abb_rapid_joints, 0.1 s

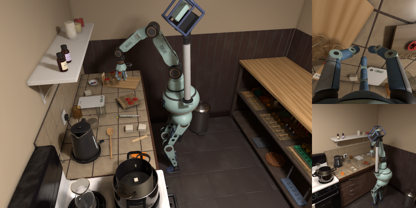R joints 17 19 107 1 49 -95, 445 -135 1043, 1 -1 -100, 22 98 -1, 25, tips 0 -21 147, 18 10 147, -18 10 146. Torso joints 315. Base. Camera 328 1704 2034, -8 -81 -57, -99 11 -2
MoveAbsJ [16.8,19.2,107.1,1.3,48.7,-95.0], vmax, fine, tool0;
g_MoveTo 25.1;
Set_thumb [0.0,-20.7,146.6];
Set_index [18.0,10.3,146.6];
Set_middle [-17.6,9.8,146.2];
Set_torso [315.3];
Set_base [0.0,0.0,0.0];

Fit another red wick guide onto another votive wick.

MoveAbsJ [10.9,16.6,111.2,1.2,47.4,-89.1], vmax, fine, tool0;
g_MoveTo 25.3;
Set_thumb [0.0,-20.5,146.1];
Set_index [18.7,10.4,146.4];
Set_middle [-17.5,9.8,146.3];
Set_base [0.1,-0.1,0.0];
